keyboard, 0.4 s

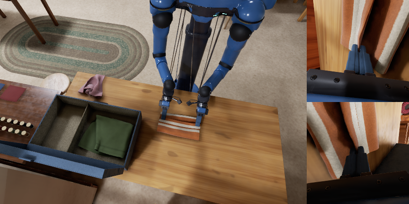R 53 1136 501, -17 65 -74, -14 -76 -63, 4. L 278 1137 452, -17 65 -74, 14 76 63, 4. Base. Camera 1170, -1 88 48, 100 1 0

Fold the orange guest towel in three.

R> a2 r6 s5 z25 L> a1 r5 s5 z25
